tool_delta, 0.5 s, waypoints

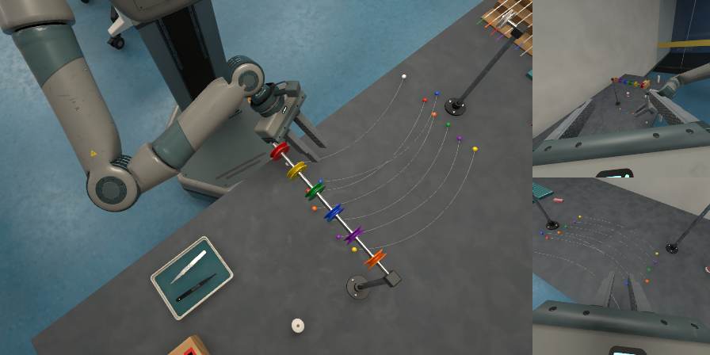R 77 783 347, 61 73 -31, -48 2 -88, 31. L 215 395 623, -21 30 -93, -97 1 22, 128. Camera 908, -5 94 34, 100 6 0

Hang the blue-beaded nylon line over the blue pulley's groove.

R473526552496497502500 L500500500500500500500
